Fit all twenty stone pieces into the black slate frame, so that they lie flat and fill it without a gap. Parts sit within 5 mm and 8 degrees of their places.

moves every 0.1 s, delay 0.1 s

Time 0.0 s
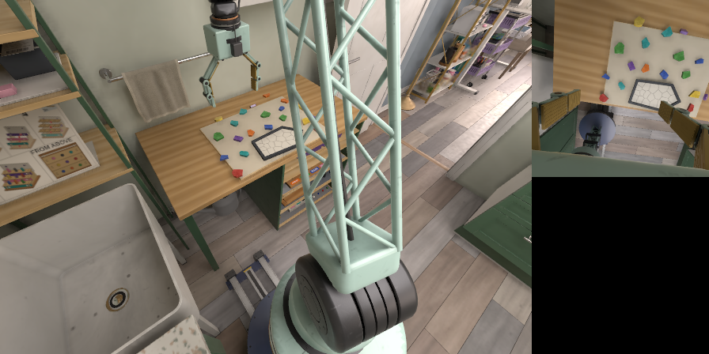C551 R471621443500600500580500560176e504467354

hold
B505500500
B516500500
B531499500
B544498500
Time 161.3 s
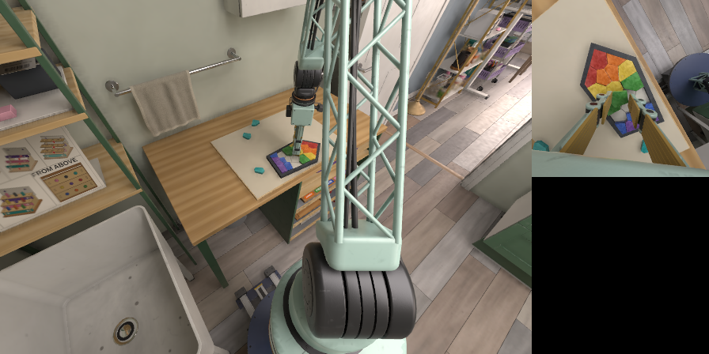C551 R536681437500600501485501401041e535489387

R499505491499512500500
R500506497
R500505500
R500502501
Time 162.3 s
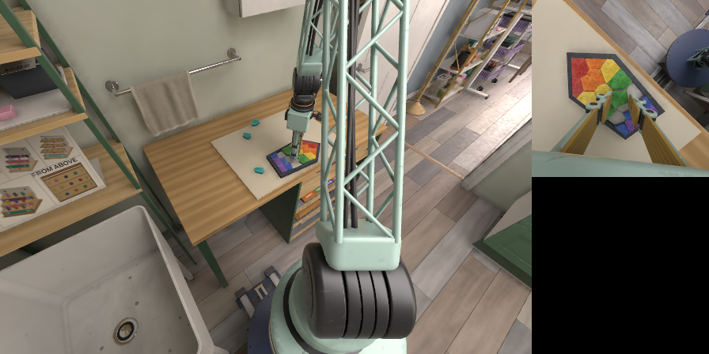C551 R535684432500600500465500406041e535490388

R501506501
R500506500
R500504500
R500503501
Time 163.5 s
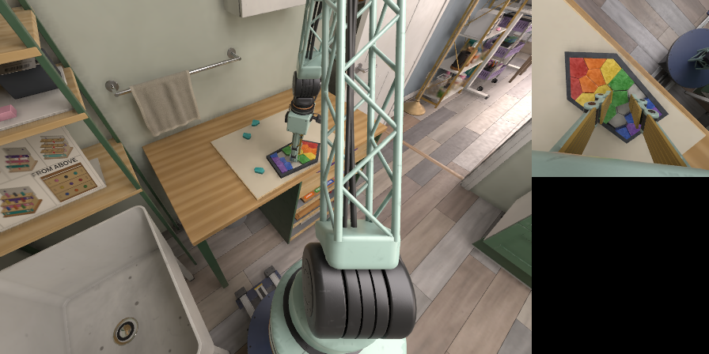C551 R535687433500600500465500406047e535492390

hold
hold
R500492500
R498485502500498500508
R487485510500488500500
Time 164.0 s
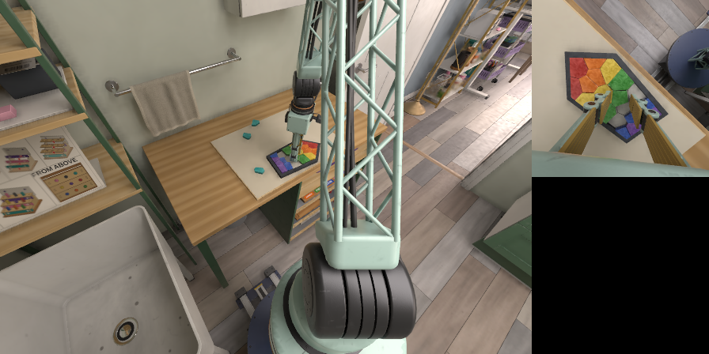C551 R535686433500600500465500406047e535492389

R473491520500476500500
R460495528499466500500
R453495532500461500500
R451497535500459500500
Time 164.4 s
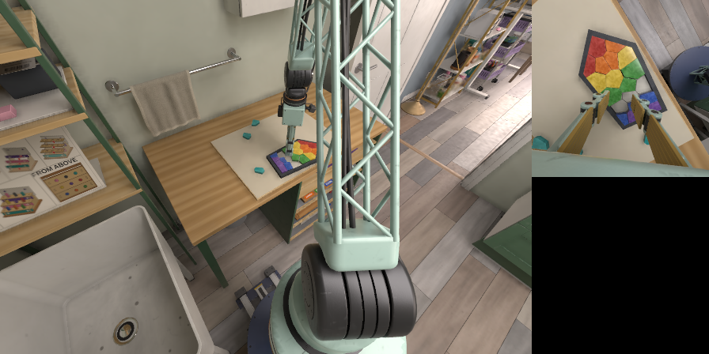C551 R526681440500600500495500400055e528491388

R451499534501458501500
R451500535501458502500
R451501535501459502500
R451502535501459501500
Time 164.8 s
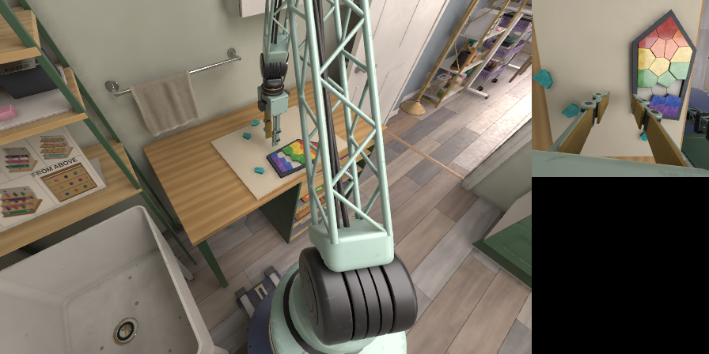C551 R508680453501600499546499411055e515496392

R452503534501459501500
R455505532501461502500
R460507529502466502500
R470508522502475502500
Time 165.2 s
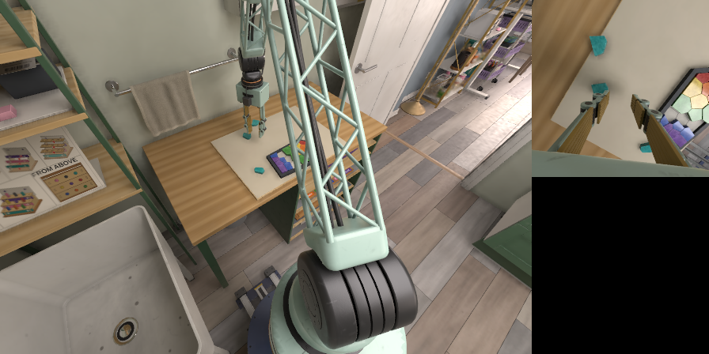C551 R485681469502600498591498459055e503506397

R479508514502483502500
R490506508502491502500
hold
hold
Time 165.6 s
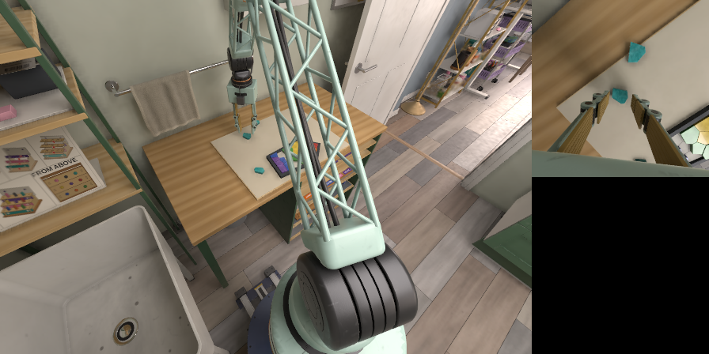C551 R476684475501600499599499487055e497512400

hold
hold
R501509499500501500500
R501516499
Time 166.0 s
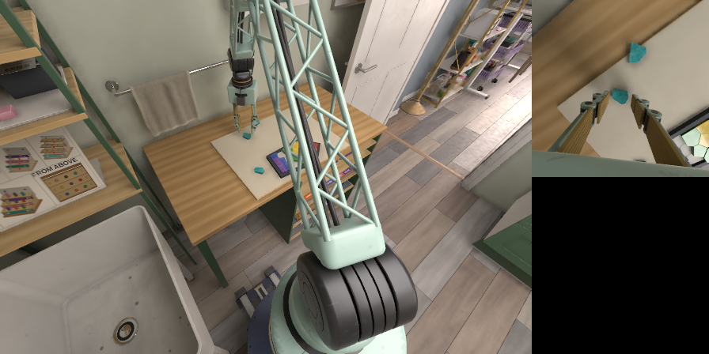C551 R476684476500600500599500486055e498511400

R501517500500501500500
R501510500
hold
R500502500
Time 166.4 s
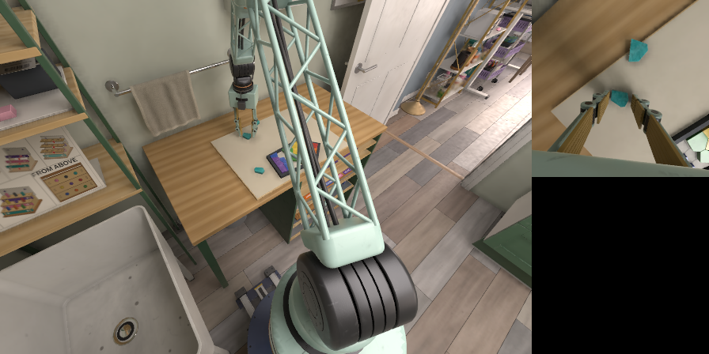C551 R476689475500600500599500485055e497515402

hold
R500500500500500500474
hold
hold
hold
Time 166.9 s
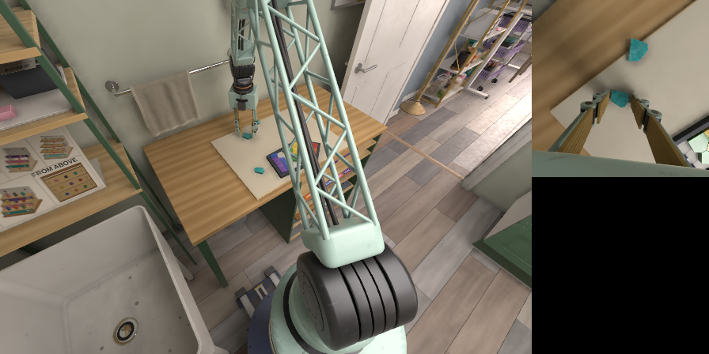C551 R476690475500600500599500485053e497515402

hold
hold
hold
hold
R500489500
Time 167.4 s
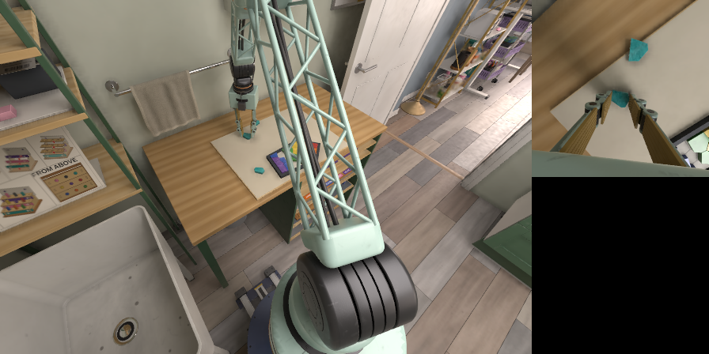C551 R476690475500600500599500485043e497515402

R502479498500501500500
R512476490500507500500
R524482480499513500500
R534488471499517500500
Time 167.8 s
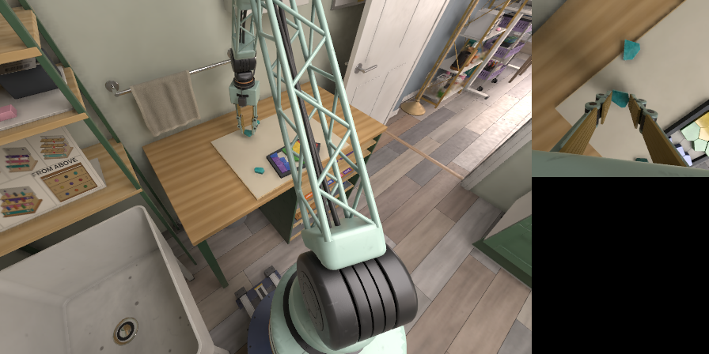C551 R479683473500600501598500479043e499509399

R540490466499520500500
R542495465499521500500
R543498464498521499500
R543500464497522499500
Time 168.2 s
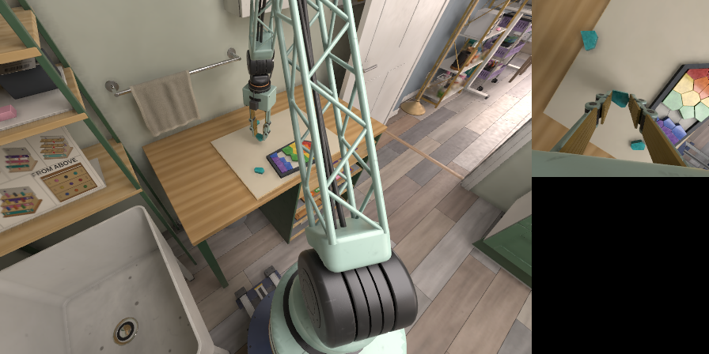C551 R496679459499600502587502452043e509498393

R542501464498522499500
R539504467498520499500
R534505471498517499500
R526505478498513499500
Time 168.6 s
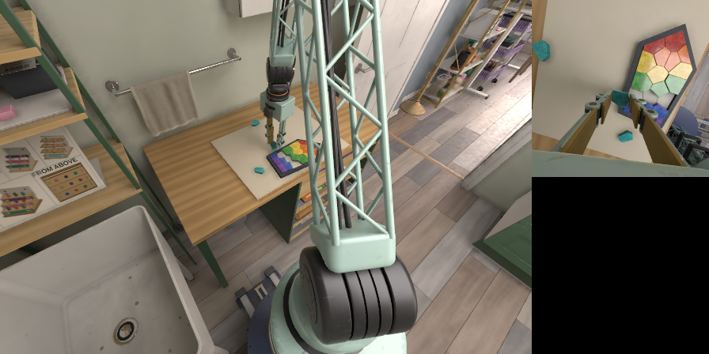C551 R513680444499600502569502427043e520492389

R518505485498509498500
R508506493499505498500
R502507498
R500505500
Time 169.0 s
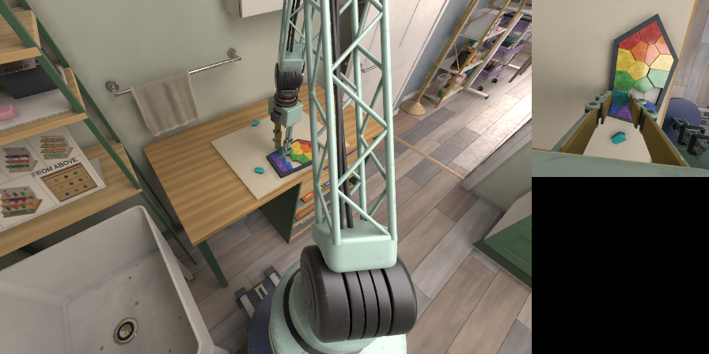C551 R519683439500600500560501420043e524491388

hold
hold
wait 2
R500501499500499500500
R501503499500498500500
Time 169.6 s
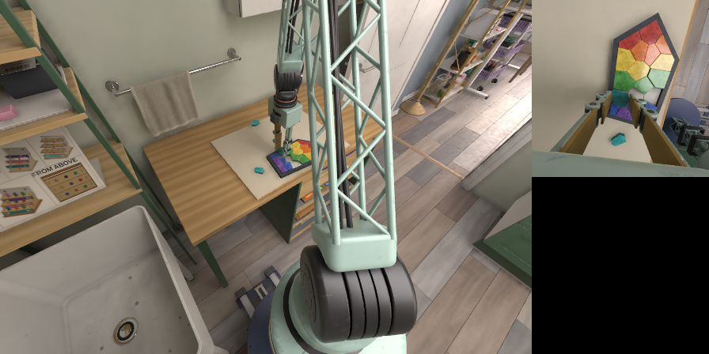C551 R519684439500600500560500420043e524492389

R501505500
R500507500
R499505500
R499503500
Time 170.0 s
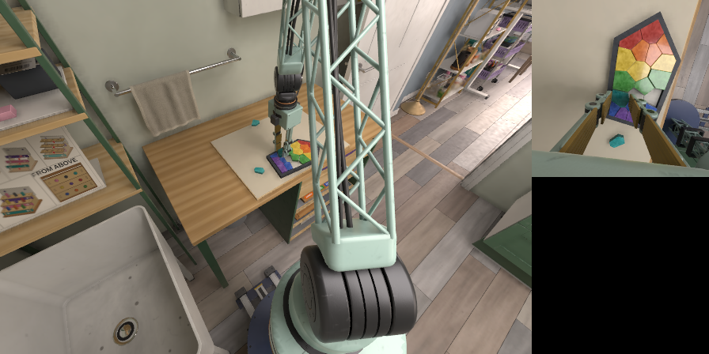C551 R519686439500600500561500421043e524493390

R499502500
R498502501
hold
hold
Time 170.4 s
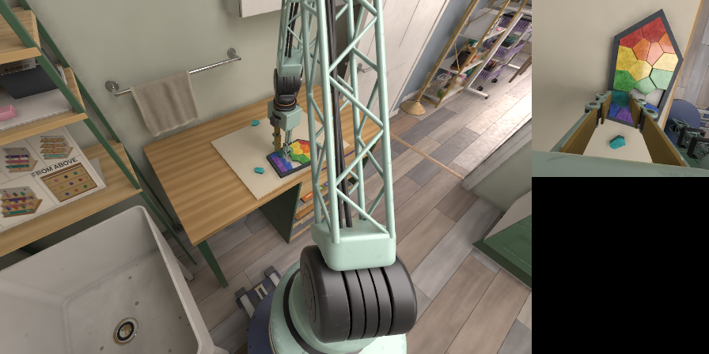C551 R519687439500600500561500421043e523494391

hold
R499500501500500501510
R499500501500500500506
hold
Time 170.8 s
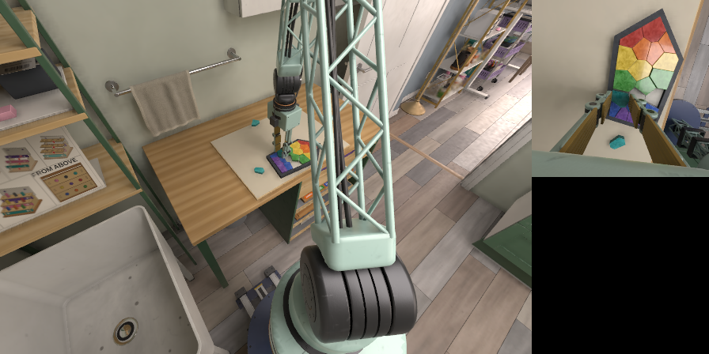C551 R519687439500600500562500421043e523494391

hold
hold
hold
hold
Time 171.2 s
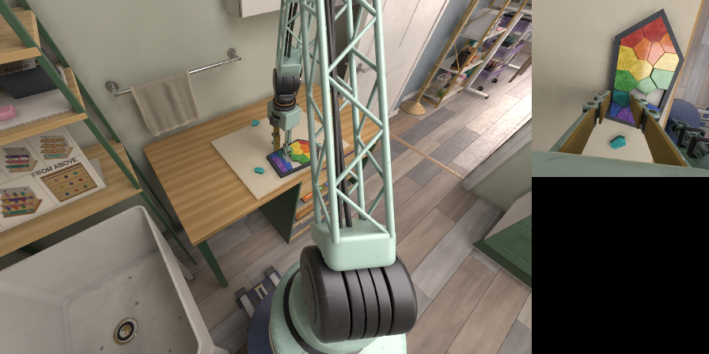C551 R519687439500600500561500421049e523494391

hold
R500492500
R498485498500499500507
R488484488500495500500
R475489477500491500500
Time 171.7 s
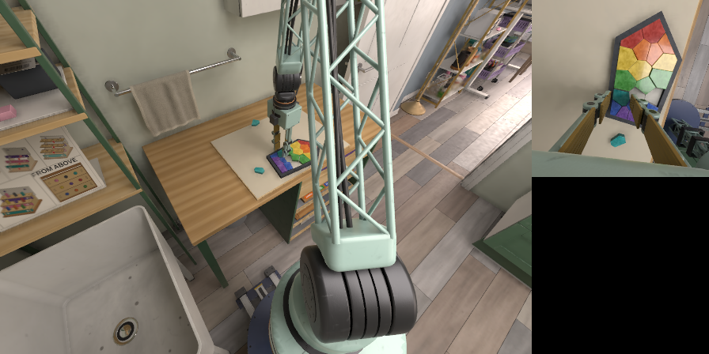C551 R518684439500600500562500421049e523492389

R464493468500488500500
R460495464500485500500
R460502464499485500500
R464507468498487501500
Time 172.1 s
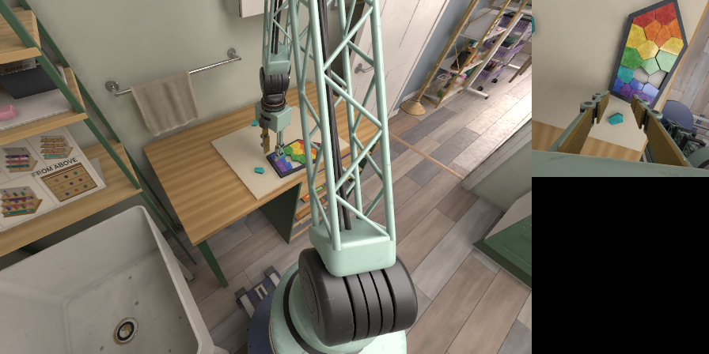C551 R505680427501600501574501433056e513486382

R473510475498490501500
R483509483499493501500
R491506491
hold
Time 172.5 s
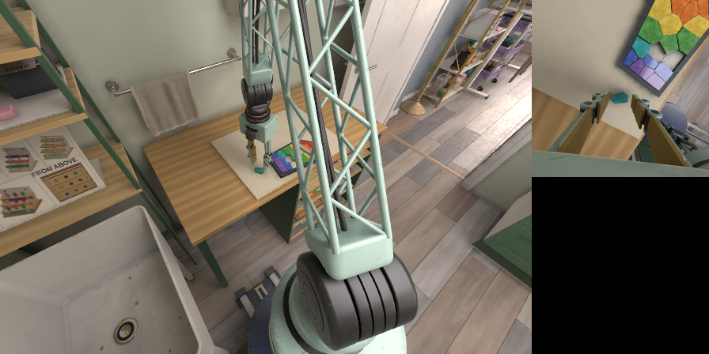C551 R493683416501600501584500445056e503487380

hold
hold
R500509500
R500517500499499500500
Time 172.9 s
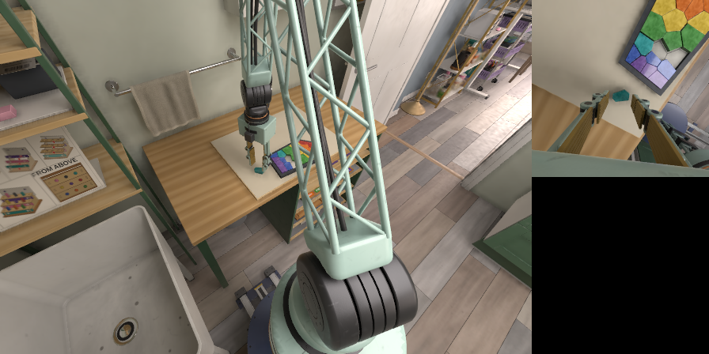C551 R493684415500600501584500445056e503487380

R500517500
R500510500
hold
R500502500
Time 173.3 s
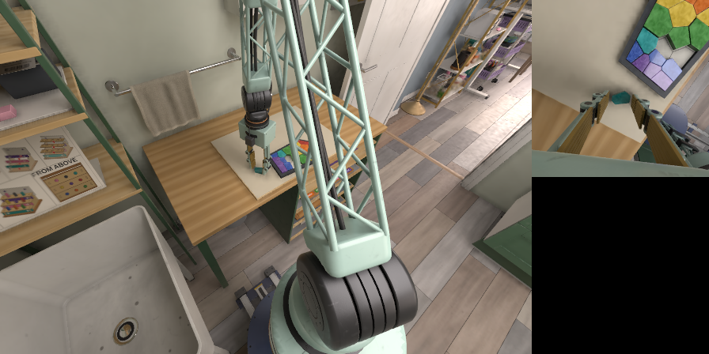C551 R493690415500600500584500446056e502492385

hold
R500500500500500500474
hold
hold
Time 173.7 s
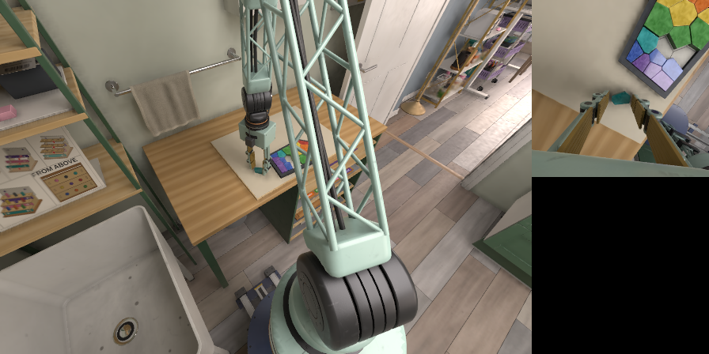C551 R493690415500600500584500446056e502492385

hold
hold
hold
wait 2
R500489500
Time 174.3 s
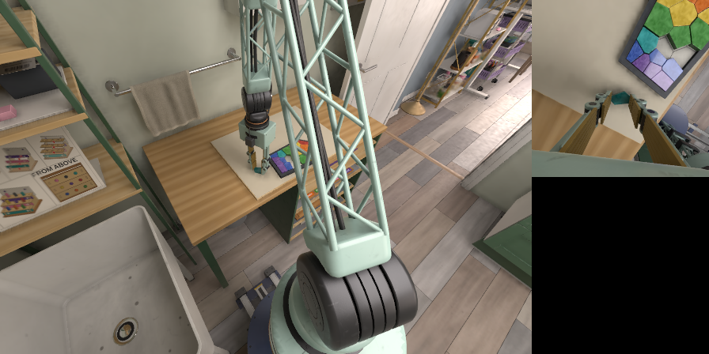C551 R493690415500600500584500446044e502492385

R502479500500498500500
R508476503500487500500
R515482508500474500500
R520489510500466500500
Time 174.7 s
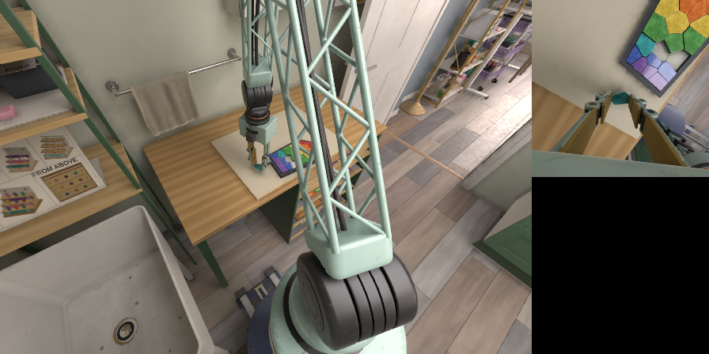C551 R493684415500600500586500449044e504487380

R521492511500464500500
R522496511500464500500
R522498510500463499500
R522499510501463499500
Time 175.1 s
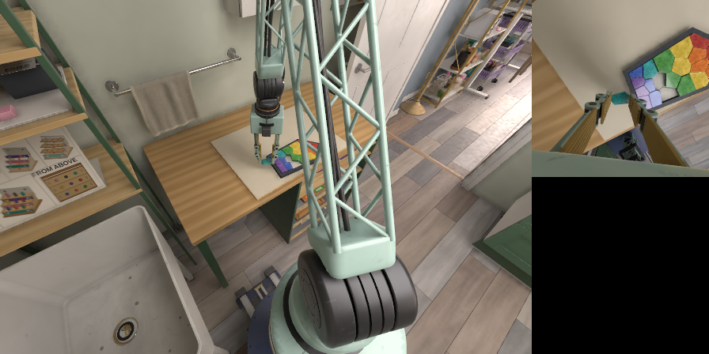C551 R502680420499600500600501502044e512485380

R522499510501463499500
R522500510501462499500
R522501511500462499500
R522501511500462499500
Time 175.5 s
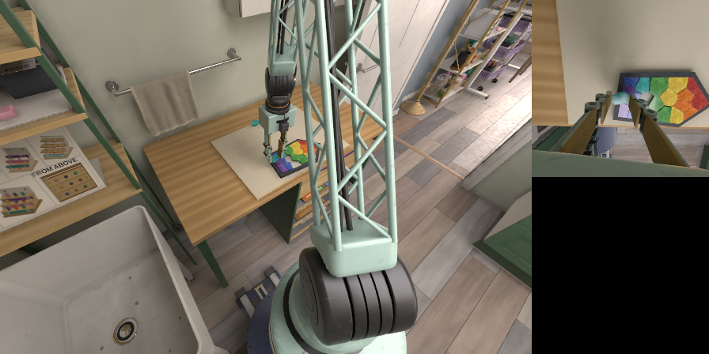C551 R512679424499600500584501554044e519485381

R522501511500462499500
R522502511501462499500
R522504510501463499500
R519505508501469499500
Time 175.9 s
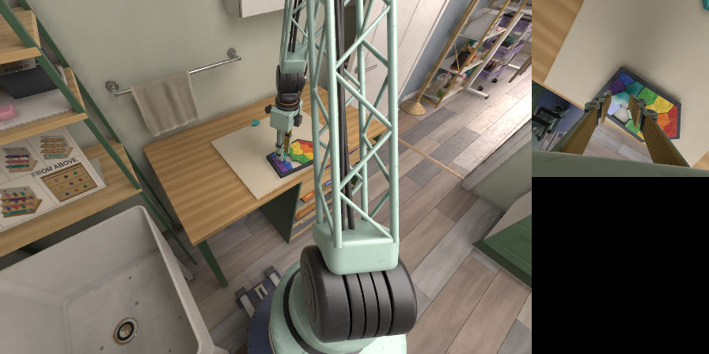C551 R521680429499600499543501590044e525487384

R513505506501477500500
R507506503501488499500
R502506501500496499500
R500504500
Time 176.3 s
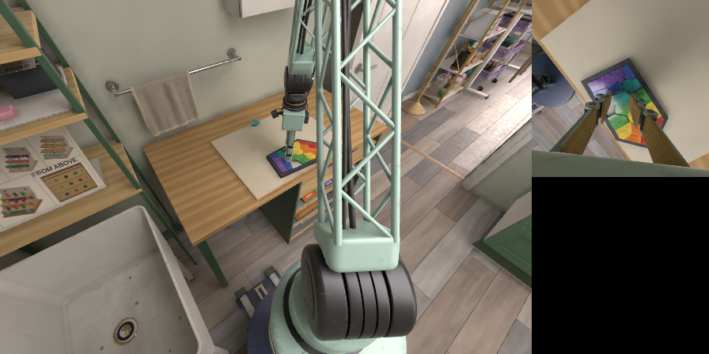C551 R527682431499600500510500599044e529489386

hold
R500500500
hold
hold
R501501501
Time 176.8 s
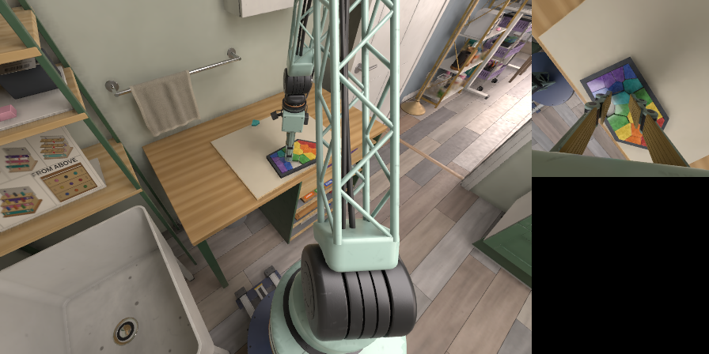C551 R527684431500600500509500600044e529490387

R501503501
R501506500
R500507500
R500506500
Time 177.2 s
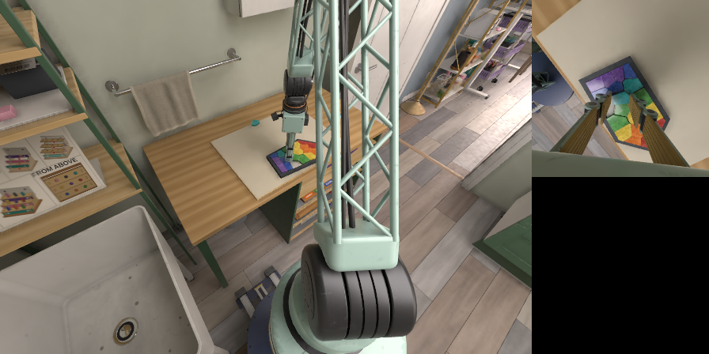C551 R527685432500600500509500600044e529491388

R500504500
R499502501
R499501502
R499501501
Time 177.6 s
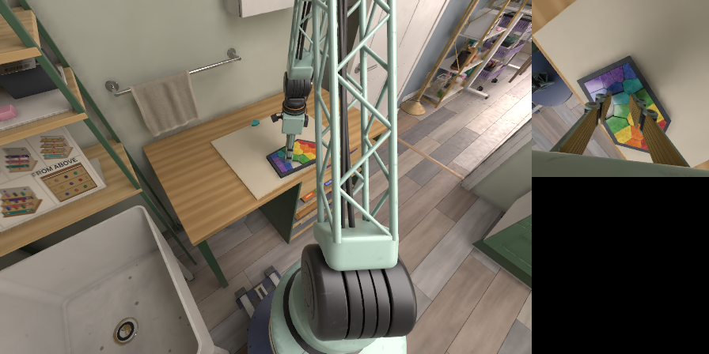C551 R527687432500600500509500600044e529492389

hold
hold
hold
R499500501500500500510
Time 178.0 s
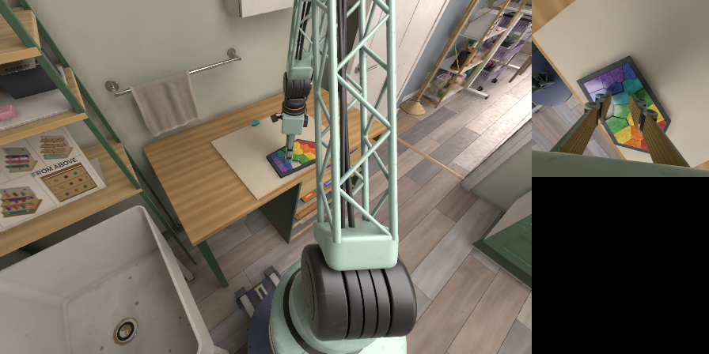C551 R527687432500600500509500600044e529492390

R499500501500500500506
hold
hold
hold
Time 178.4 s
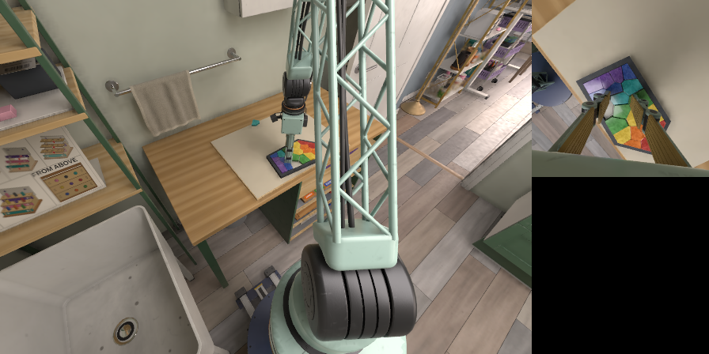C551 R527687432500600500509500600050e529492390

hold
hold
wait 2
R500492500
R499485503500501500500
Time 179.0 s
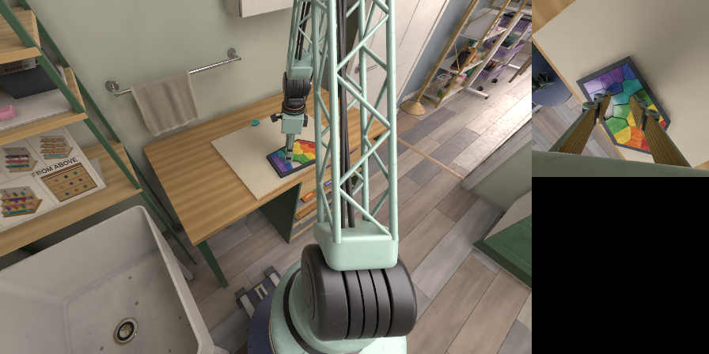C551 R527687432500600500509500600050e529492390

R491484516500510500500
R481491533500521500500
R473495547500530500500
R469495554500535500500
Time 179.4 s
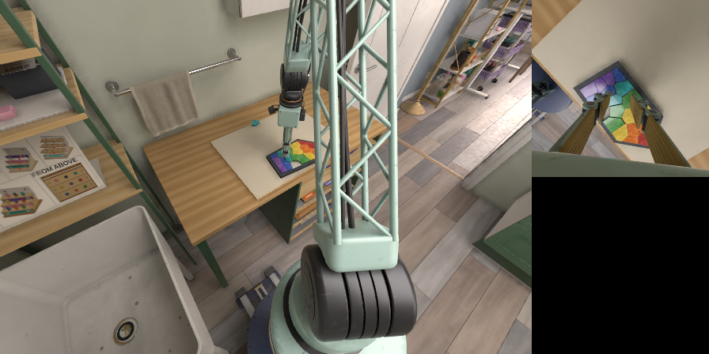C551 R524682437500600500519500598050e526491388

R467497558501537500500
R467499559501537501500
R467501559502537501500
R467501559502537501500
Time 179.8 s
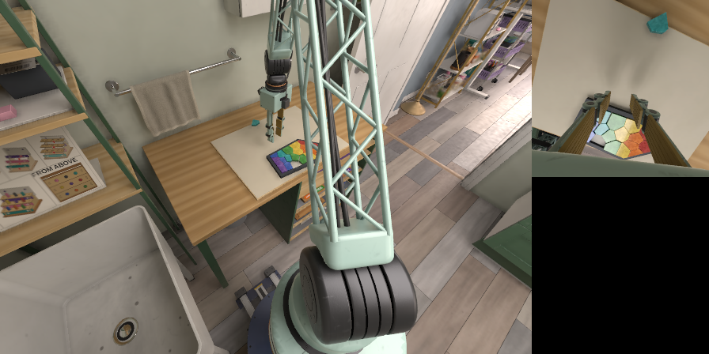C551 R510680462501600498569501572050e519499395

R466502558503538500500
R467503558503537500500
R469506554503534501500
R473508548503530501500
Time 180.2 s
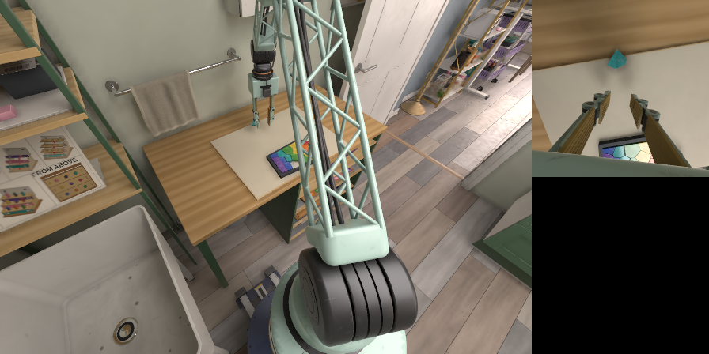C551 R498680483501600498595500531050e510513405

R480509537503523501500
R486509525503516501500
R493506513503508501500
hold
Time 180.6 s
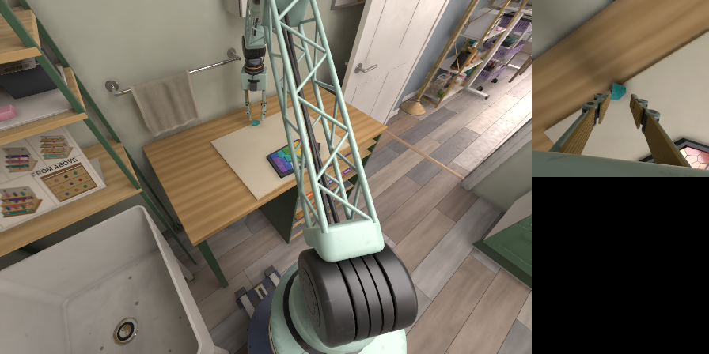C551 R487683502501600498599499490050e506527412

R500500500
hold
hold
hold
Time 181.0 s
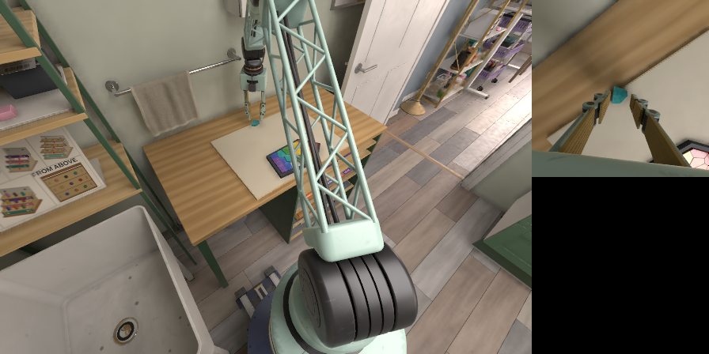C551 R487684503500600500599500488050e506527412

R500509500
R500517500
R500517501
R500510500
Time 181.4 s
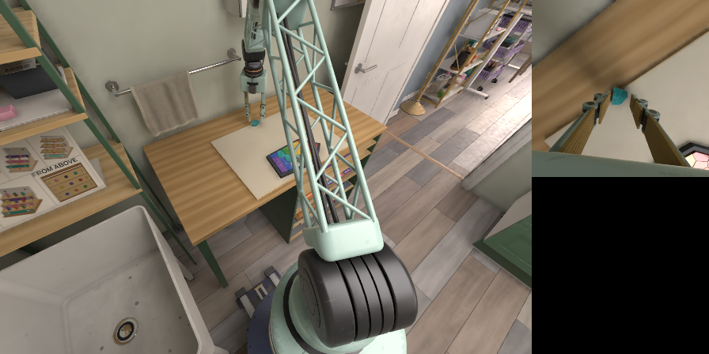C551 R487687503500600500599500488050e505529413

R500504500
hold
hold
R500499500500500500475
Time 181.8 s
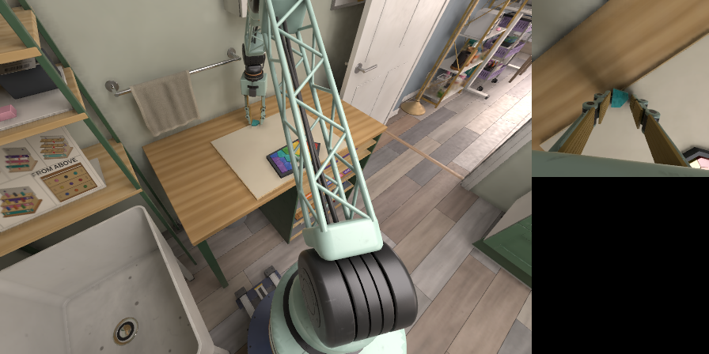C551 R487690503500600500599500488050e505531414

hold
hold
hold
hold
hold
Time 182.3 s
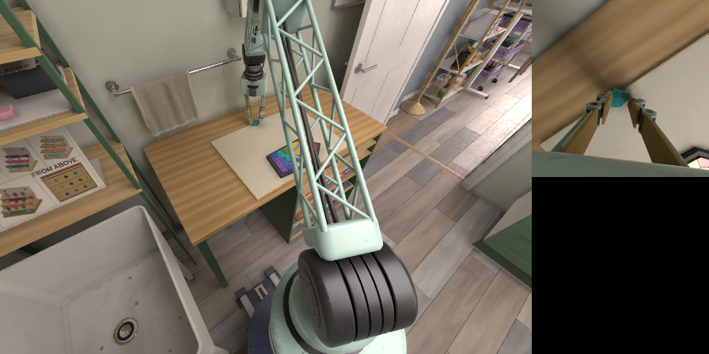C551 R487690503500600500599500488039e505531414

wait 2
R500489500
R501479498500498500500
R509476484500487500500
R519483469500476500500
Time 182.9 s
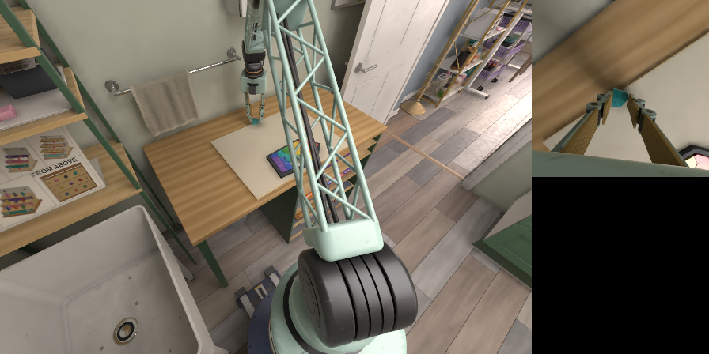C551 R487686503500600500599500489039e506528412

R526488457500467500500
R529490452498463500500
R530495451497461499500
R530497451497461499500
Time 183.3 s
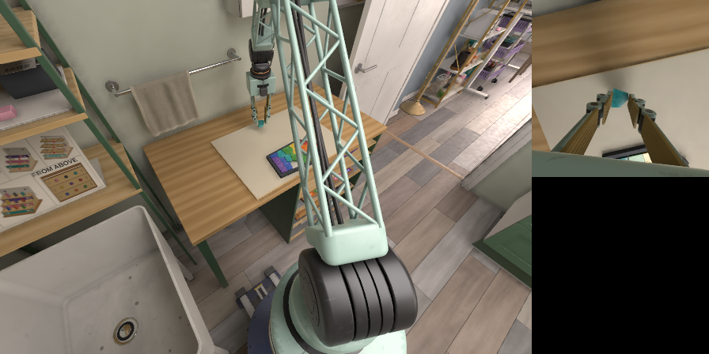C551 R496680487499600503595500533039e511511403

R529498451498462499500
R530500452498462499500
R530500452497462498500
R529500453497462498500
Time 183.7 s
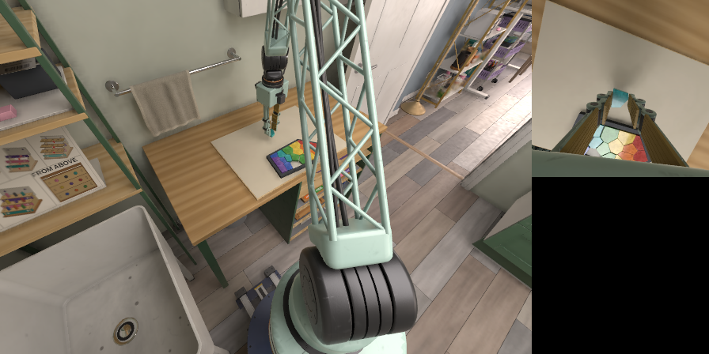C551 R509679467499600502562499578039e519500395

R529501452498462499500
R529502452498462499500
R530502452498462499500
R529502453498463499500
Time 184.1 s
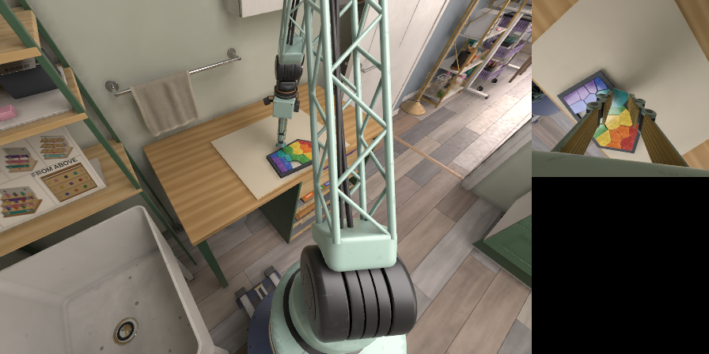C551 R521680447499600502511498599039e526491389

R528503455498465499500
R523505462498470499500
R517505473498478499500
R509506485498487499500
